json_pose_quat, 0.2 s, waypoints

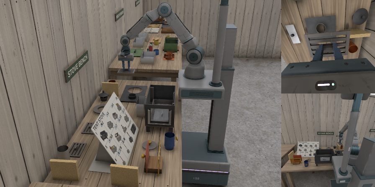R 571 -22 907, 0 -1 -100, 100 -1 0, 28. Base. Camera 207 1890 1625, 12 -89 -43, -99 -13 -2
{"arm": {"position": [0.571, -0.022, 0.907], "rotation": [0.004, 0.711, 0.703, -0.002], "gripper": 0.028}, "base": [0.000, 0.000, 0.000]}

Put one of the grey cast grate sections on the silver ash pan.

{"arm": {"position": [0.470, 0.123, 0.926], "rotation": [0.002, 0.711, 0.704, -0.002], "gripper": 0.000}}
